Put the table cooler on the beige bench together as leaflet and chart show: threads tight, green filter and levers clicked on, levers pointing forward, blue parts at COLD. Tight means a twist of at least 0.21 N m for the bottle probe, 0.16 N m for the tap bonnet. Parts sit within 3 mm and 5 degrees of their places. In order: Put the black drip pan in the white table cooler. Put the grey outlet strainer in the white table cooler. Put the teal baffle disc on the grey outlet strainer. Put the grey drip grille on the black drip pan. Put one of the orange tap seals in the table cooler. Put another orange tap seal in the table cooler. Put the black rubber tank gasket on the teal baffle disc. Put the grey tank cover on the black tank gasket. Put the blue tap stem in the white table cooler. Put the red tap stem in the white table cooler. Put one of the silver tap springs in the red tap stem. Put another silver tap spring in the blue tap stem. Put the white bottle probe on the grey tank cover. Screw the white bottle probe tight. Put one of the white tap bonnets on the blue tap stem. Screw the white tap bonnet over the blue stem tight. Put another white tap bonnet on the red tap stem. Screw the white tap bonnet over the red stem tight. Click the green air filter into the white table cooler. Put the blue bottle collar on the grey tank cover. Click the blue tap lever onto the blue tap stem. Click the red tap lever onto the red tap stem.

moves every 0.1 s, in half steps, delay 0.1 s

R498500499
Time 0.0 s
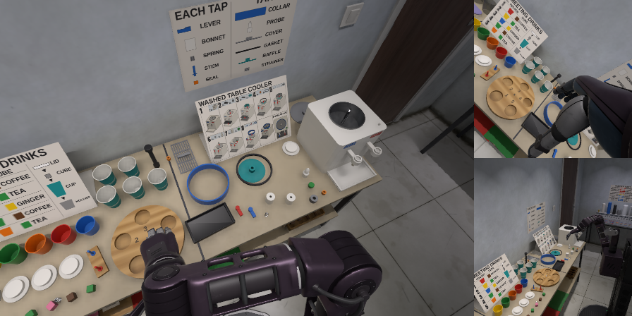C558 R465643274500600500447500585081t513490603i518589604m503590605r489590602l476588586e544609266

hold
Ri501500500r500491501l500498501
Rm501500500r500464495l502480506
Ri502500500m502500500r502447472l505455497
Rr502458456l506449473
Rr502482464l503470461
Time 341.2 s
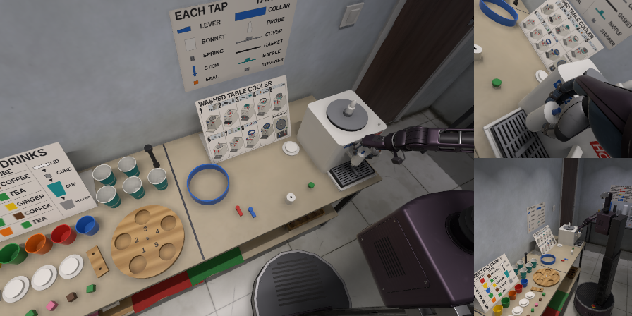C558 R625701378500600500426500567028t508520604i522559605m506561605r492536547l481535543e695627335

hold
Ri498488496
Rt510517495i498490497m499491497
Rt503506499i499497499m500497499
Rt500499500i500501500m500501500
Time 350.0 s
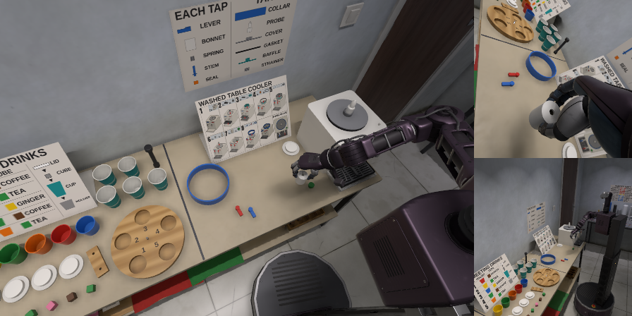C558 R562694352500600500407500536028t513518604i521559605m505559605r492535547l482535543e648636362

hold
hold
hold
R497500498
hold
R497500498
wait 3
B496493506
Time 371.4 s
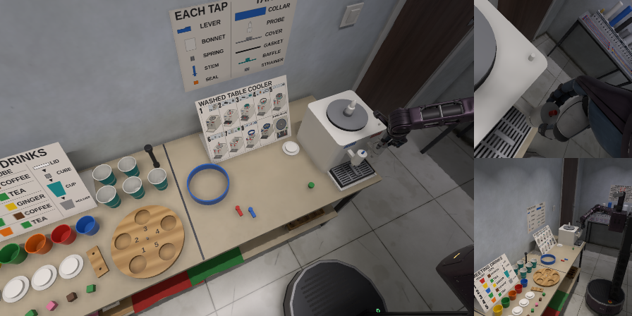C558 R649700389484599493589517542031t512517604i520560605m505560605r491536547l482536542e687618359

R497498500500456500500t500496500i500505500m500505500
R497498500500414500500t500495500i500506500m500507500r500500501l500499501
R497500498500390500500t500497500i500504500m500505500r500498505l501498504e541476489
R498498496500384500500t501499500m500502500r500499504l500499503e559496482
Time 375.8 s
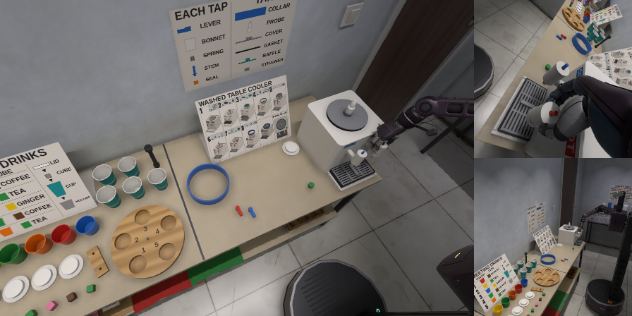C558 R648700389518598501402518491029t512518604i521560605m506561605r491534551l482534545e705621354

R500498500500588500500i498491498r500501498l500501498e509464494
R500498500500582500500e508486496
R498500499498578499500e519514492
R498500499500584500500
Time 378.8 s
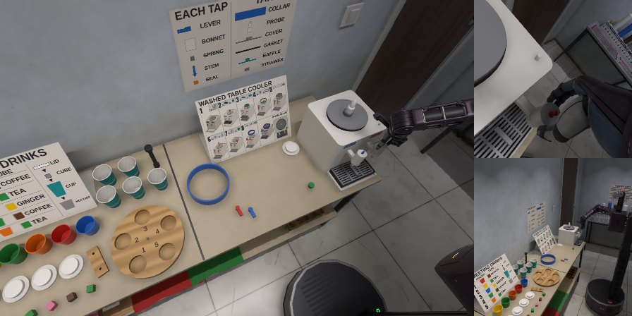C558 R648700389486598490579518559040t513513605i521565605m505565606r492535548l482535543e690619359

R497500498500384500500l500499503e556484482
R495498496500384500500r500498503e572516475
R497498498500386500500i499500500l500500501
R498498499500386500500t500501500l500500501
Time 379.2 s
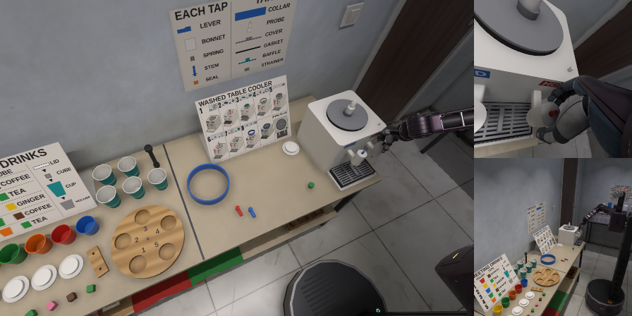C558 R648700389498598482512518598043t512511605i520567605m505567606r492533552l482533547e700618356

R496498499502386501500r500500502l501500501e546502480
R497498498500394503500l501500501
R496500499499400502500l500500501
R494500501500408500500r500501501l500500501e504502498
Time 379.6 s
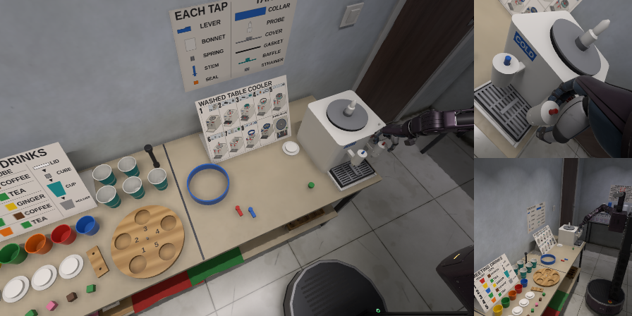C558 R649700389511598486440518578042t513511605i520567605m505566606r492533554l482533548e709618351

R494500501500412500500m501502499l500500502e506520495
R497500498500414500500
R499500494500410500500m500501500
R499498494500402500500m500499500
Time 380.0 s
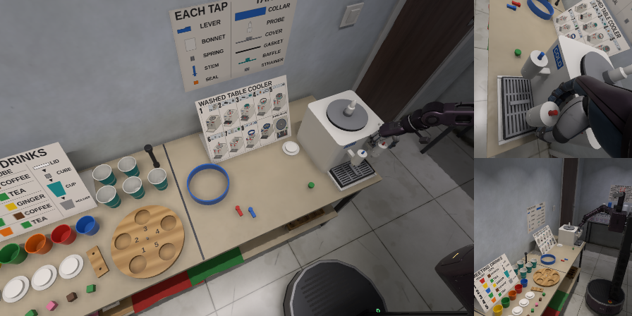C558 R648700389517598495406518529043t513512605i520567605m506568605r492534555l482533550e710621351

R499498494500392500500
R498498496499388502500
R498500496500384500500e442518523
R499500494500382500500
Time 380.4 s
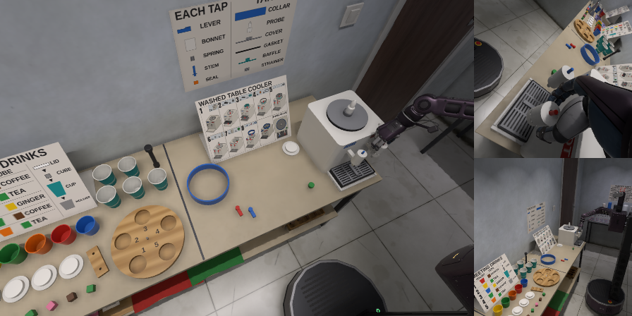C558 R648700389516598507411517457043t513512605i520567605m506567605r492534555l482533550e704627354

R499500494500394500500e435498523
R501500496500412500500e444486518
R501498498501442498500e456480514
R501498498501474498500
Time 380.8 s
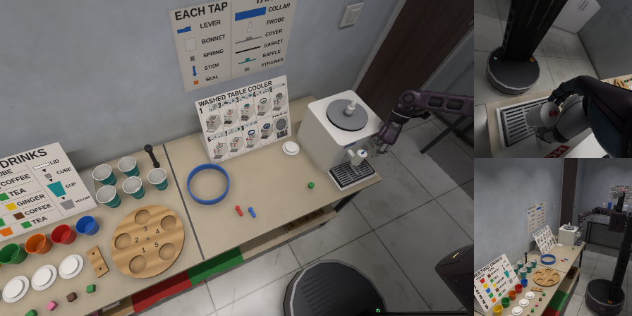C558 R648700389506599515458517411043t513512605i520567605m506567605r492534555l482533550e692627358

hold
hold
R500498497
Rt500505500i500495500m500496500
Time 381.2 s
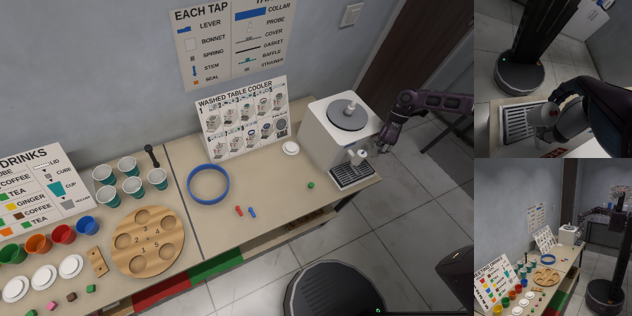C558 R648700389506599516464517408043t513512605i520567605m506567605r492534555l482533550e689625359

hold
Rt500505500i500495500m500496500
Rt500504500i500495500m500496500e497490500
Rt500504500i501500500m500496500
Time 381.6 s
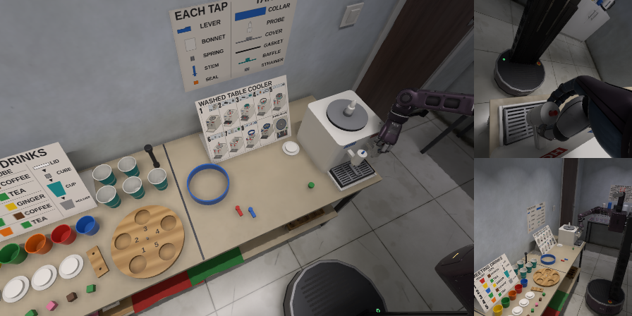C558 R648700389506599516464517408034t513516605i520562605m506563605r492534555l482533550e689625359

Rt500501500i500499500m499500500
Rt501508498i500496499m499497499r500500499l500500499
Rt501515496i499492498m500494498r500500497l500500498
R498498499500510500500t501518496i499490498m500492498l501500498
R497498498500548500500l501501498
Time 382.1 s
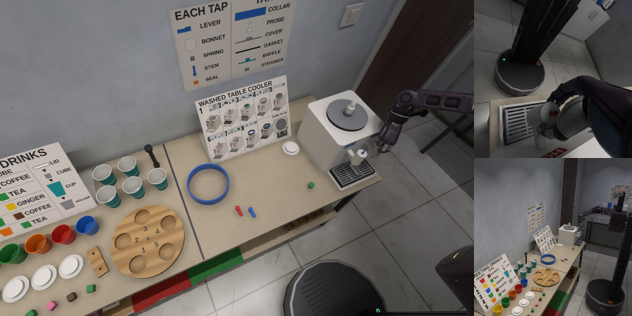C558 R648700389506599516464517408031t513518604i520561605m505562605r492534554l482533549e689624359

R497498498501588498500t501517496i499490498m500491498r500500498l501501498
R497498500501612498500r500500498l500500498e562486482
R496498502502616501500r500500498l500500498
R499500502502616501500
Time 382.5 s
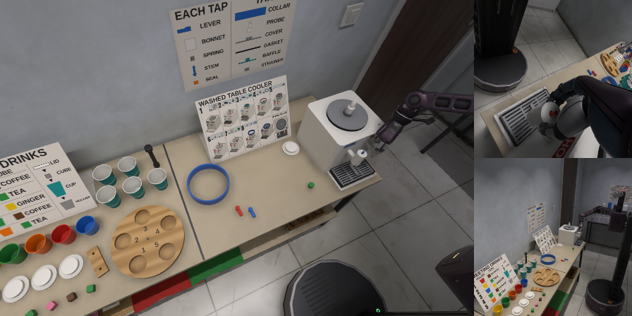C558 R648700389514598511423518438030t513519604i521560605m506561605r492534551l483534546e697623357

R499500502502612501500r500500498l500500498
R499498502500602500500e535476484
R499498502500592500500
R500498503500586500500r500501499l500501499
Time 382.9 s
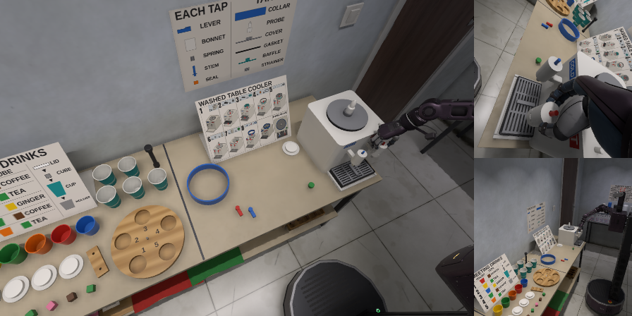C558 R648700389518598498402518510030t513519604i521560605m506561605r492534549l482534544e706619353

R500498500500580500500e505480496
R500500500500578500500e520512490
R500500500500586500500r499501499l500501499
R502500501500600500500
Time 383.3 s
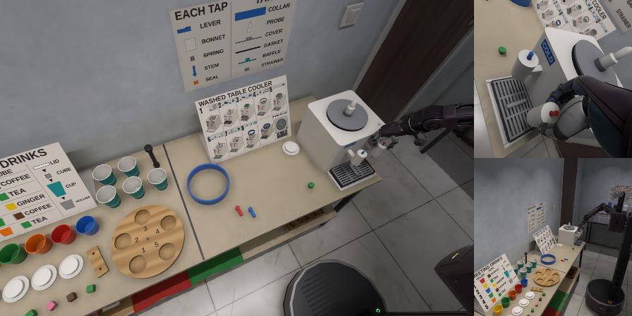C558 R648700389514598489423518561029t512519604i521560605m506561605r492534548l482534543e708616352

R503500502500612500500
R503500502500618500500
R504500501500618500500
R503500500500616500500
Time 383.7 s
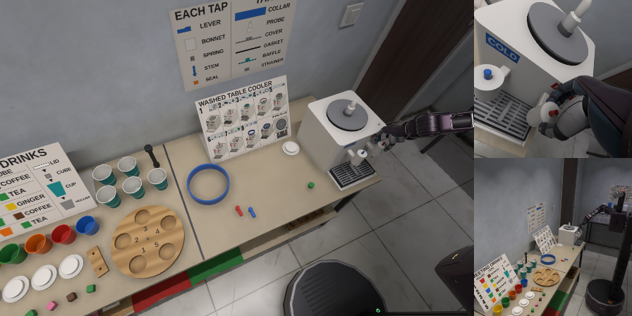C558 R648700389502598482484518597030t513519604i521560605m506561605r491535547l482535543e707620353

R502500497498616499500e438500525
R502500497498616499500e421470531
R502498497500608497500
R502498497500590497500
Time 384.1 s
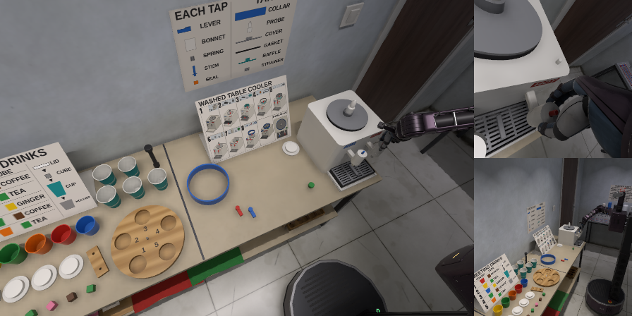C558 R648700389489598486560518578029t513518605i521560605m506561605r491535547l482535543e695620357

R502498497500564500500
R502498497500532500500
Rt503518495r500501499
hold
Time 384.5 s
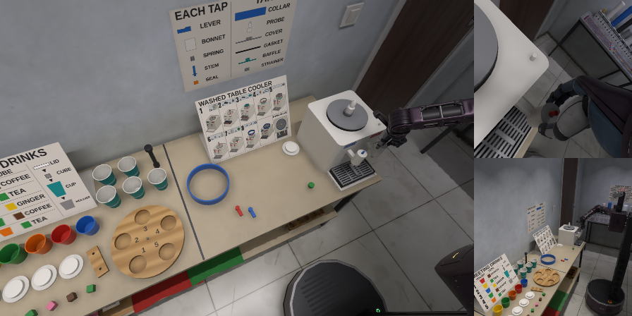C558 R648700389484598492589518542029t512518605i520559605m506560605r491535547l482535543e688620359

hold
Rt501511498i499496499m500496499e496488502
R500498497t499501500i500499500m500499500
Rt499498500i500502500m500502500
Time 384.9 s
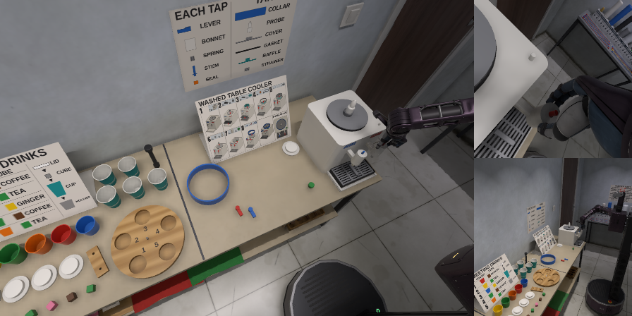C558 R649700389484598492589517541030t513517605i520559605m506560605r491536547l482535543e688619359

R500498497500492500500t500497500i500504500m500504500
R498498499500452500500t500495500i500507500m500507500r500500501l500500501
R497500500500410500500t500495500m500505500r500497503l500499503e534478491
R497500498502386501500t500497500r500498505l501497504
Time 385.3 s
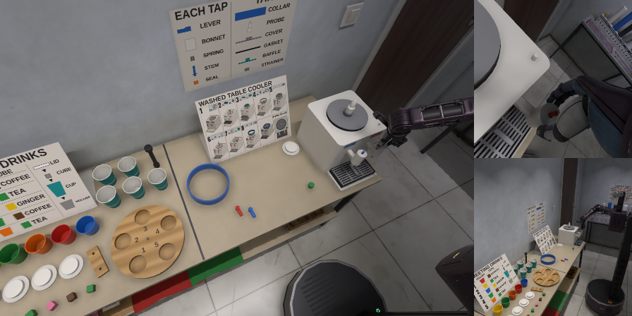C558 R649700389486598490583517552038t513513605i520564605m506564605r491536547l482535543e689618359

R495500496500380503500t500500499i499501500r500499503l500499503e571510479
R495498496499382502500t500501500r500500502e581528474
R497498500502382501500r500501503l500500501
R496498499506380502500l501500502
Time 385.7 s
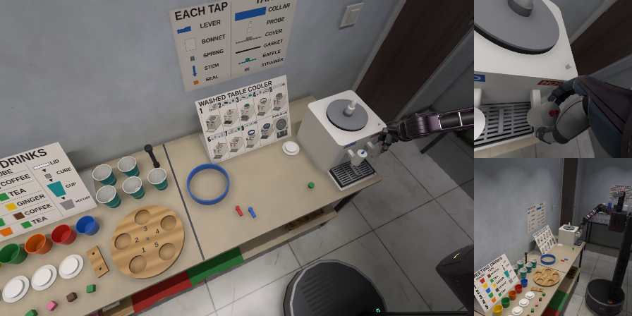C558 R648701389495598482529518594043t513511604i520567605m506567605r491534551l482533546e701618355

R497498498510384503500r500500503e552504474
R496498499511398506500
R496502499507414508500m500503500l500500501
R497502498505422506500r500500501
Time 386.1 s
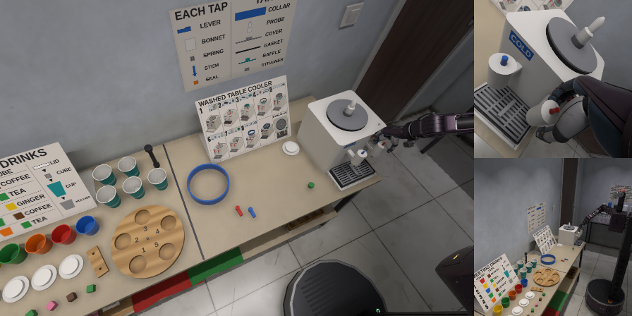C558 R649701389508599489444513582042t513511605i520567605m506566605r492534555l482534548e711619351

R498500499505430506500m500502500e501490498
R500498500505436506500
R500498500504440505500m500499500
R500500497502438507500m500499500l500499501e519562485
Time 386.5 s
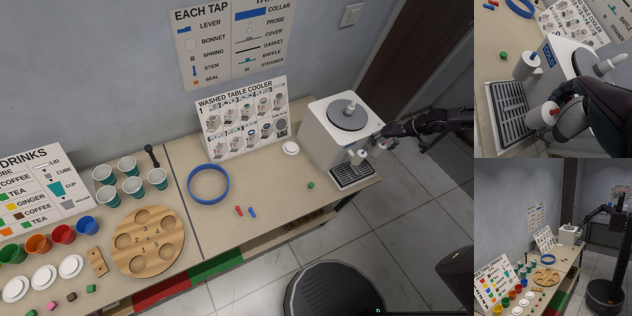C558 R648701389507600496411508545044t513511605i520567605m506568605r492534556l482534549e712618350

R498500496501424508500e511580486
R502500497500406510500
R500498497500402510500
R494498498501414506500
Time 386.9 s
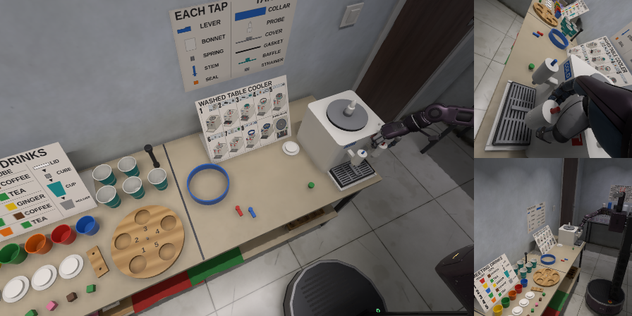C558 R649701389503600499400503494043t513511605i520567605m505567605r492534556l482533550e712631349

R495498496502440501500
hold
R500498497500492500500
hold
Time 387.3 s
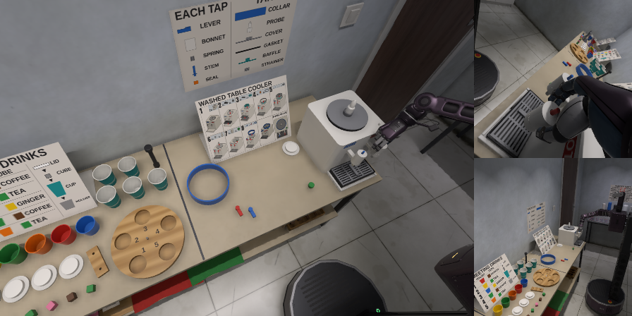C558 R648701389500600500412500453043t513511605i520567605m505567605r492534556l482533550e704634352

hold
hold
R498498499501500498500t500501500i500499500m500499500
Rt500505500i500495500m500495500
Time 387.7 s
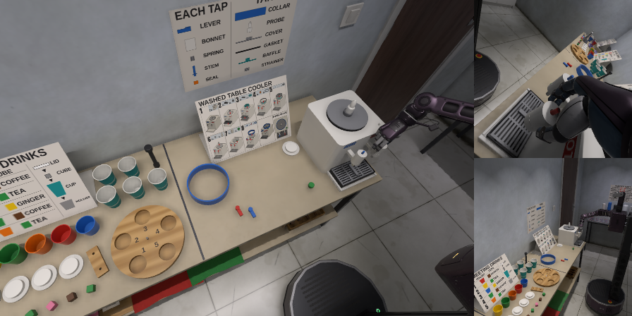C558 R648701389500600500412499452043t513511605i520567605m505567605r492534556l482533550e703635353

hold
R500500497t500505500i500495500m500495500
Rt500505500i500495500m500495500
Rt500505500i500498500m500495500
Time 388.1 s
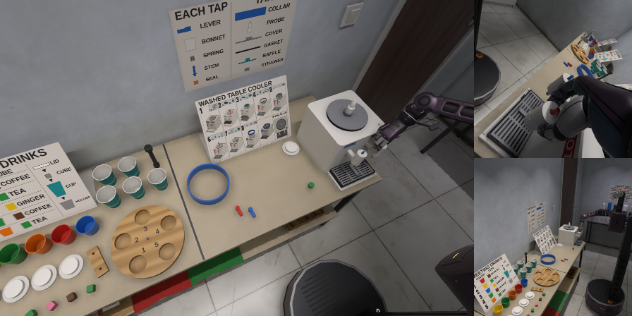C558 R648701389500600500412500452033t513516605i520562605m505562605r492534556l482533550e703634353

Rt500504499m500499500
Rt501512497i500495499m500495498r500500498l501501498
R500500497500506500500t501520494i499490497m499491496
R500500497500536500500t502522493i499489497m499489496r500500497
R500498497500568500500t502522493i499488497m500488496l500500498
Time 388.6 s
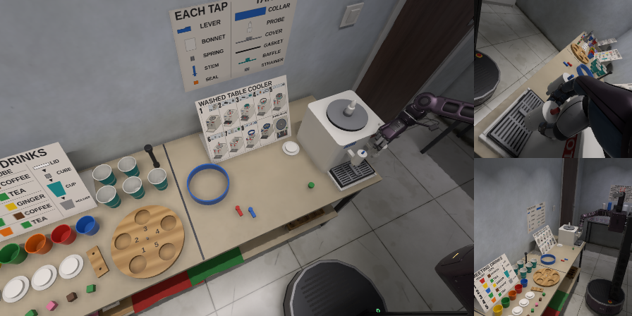C558 R648701389500600500411500454029t513519604i520561605m505561605r492534554l482533549e704634352

R498498499500586500500t502522494r500500498
R500498500500590500500t502519495i498490498m500490497r500500498l500500498e549474475
R500498500501582498500t502522494i498489498m499489497r500500498l501501498
R500498500502572501500r500500498
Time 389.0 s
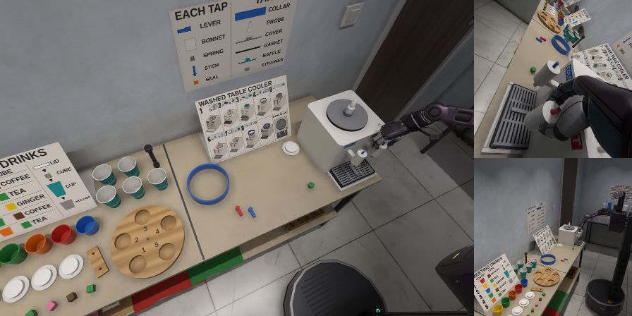C558 R648701389501600500400501497029t513519604i521560605m506560605r492534552l482533547e714631347

R500500500502564501500m499488496r500500498l500500498
R500500500500560500500t505522493r500500498l500500498
R500500500500558500500
R500500500500556500500
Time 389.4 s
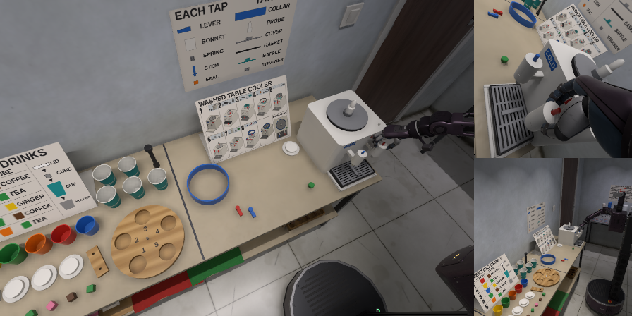C558 R648701389500600499413501550028t509519604i521559605m506561605r492534549l482534544e718627346

R500498500500556500500t510521494r500501499l500501499
R500498503501558498500
R500498503501552498500t513521494i497489497m499487496
R502498501502532501500
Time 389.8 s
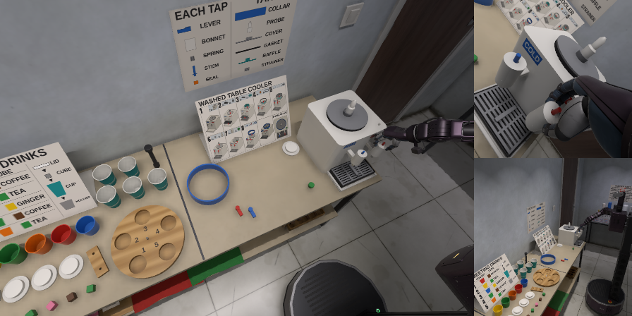C558 R648701389500600499438501578027t507520604i522559605m505561605r492534548l482535543e718630344

Rt514522494r500501499
hold
R497498498t514522493m500490496
hold
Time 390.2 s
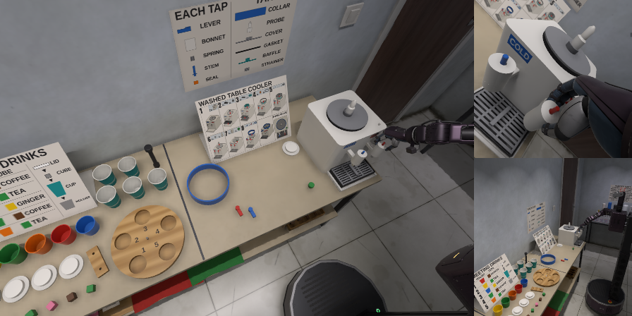C558 R649701389500600500449500586027t509520604i521560605m505559605r492535547l482535543e718631344

Rt515522493i496487497r499501500
hold
R495498496500504500500
R495498496500512500500
R495498496500530500500e490504507
R495498496500540500500
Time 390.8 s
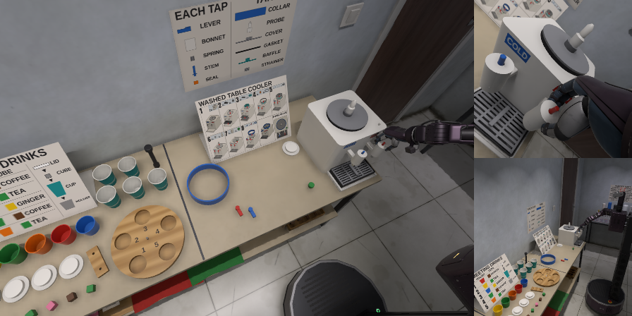C558 R649701389500600500454500589027t509520604i520560606m505558604r491536547l482535543e718631345

R494498495500528500500
Ri498486496m499495499
hold
hold
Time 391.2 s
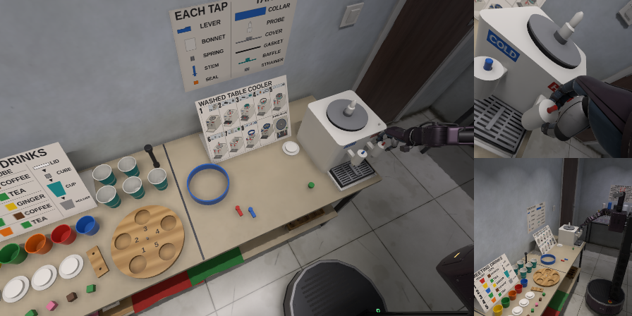C558 R650701390500600500468500595025t509521604i519560605m504556604r491536547l482535543e716632346

Rt510514497i499491498m500497499
Rt503503500i500498500m500499500
Rt500498500i500502500m500502500
Rt501497500i500504500m500504500
Rt503493500i500506500m501507500r500500501l500500501
Rt505489500i500509499m501513500r500498503l500499503
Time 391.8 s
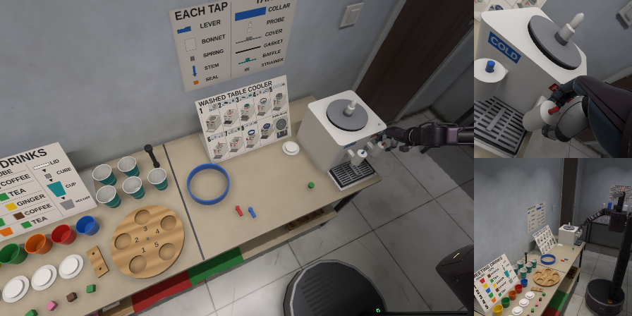C558 R649701389500600500468500595030t507517604i519562606m504558604r491536547l482535543e716632346

Rt505490500i501506500m501512501r500499503
Rt503496500m500506501r500499505l501498504
Rt501500500i501500500m500500501l500500503
Rr500500503
